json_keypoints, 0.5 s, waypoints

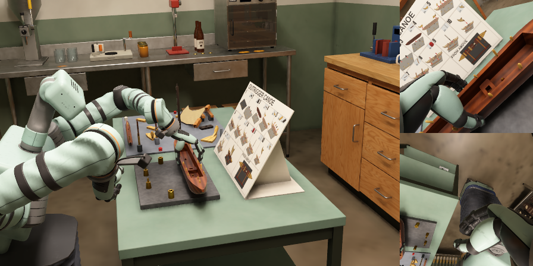R 404 -386 232, 31 93 -20, -43 -5 -90, 20, tips 13 23 105, 20 55 105, 5 56 105. L 627 53 73, 0 1 -100, -100 -1 0, 51, tips 12 -6 105, 21 -70 105, 5 -70 105. Base. Camera 430 -1281 626, 17 93 -32, 98 -19 -5
{"right": {"points": [366.5, -497.0, 256.4, 412.2, -384.5, 250.3, 395.1, -386.6, 214.2], "thumb": [12.6, 22.9, 104.7], "index": [19.9, 55.2, 105.4], "middle": [5.2, 55.8, 105.4]}, "left": {"points": [627.0, 52.8, 193.0, 591.1, 53.0, 73.2, 661.9, 53.9, 72.9], "thumb": [12.4, -6.4, 104.6], "index": [20.6, -69.6, 105.4], "middle": [4.6, -69.8, 104.9]}, "base": [0.0, 0.0, 0.000]}

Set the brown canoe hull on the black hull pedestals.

{"right": {"points": [366.2, -497.2, 256.4, 412.0, -384.6, 250.4, 394.9, -386.7, 214.2], "thumb": [12.7, 23.2, 104.7], "index": [19.9, 56.0, 105.4], "middle": [5.2, 56.0, 105.5]}, "left": {"points": [626.4, 53.5, 192.6, 582.7, 53.5, 72.6, 669.9, 53.4, 72.5], "thumb": [12.2, 1.3, 104.6], "index": [20.7, -78.8, 105.5], "middle": [4.7, -78.0, 105.2]}, "base": [0.0, -0.4, 0.000]}
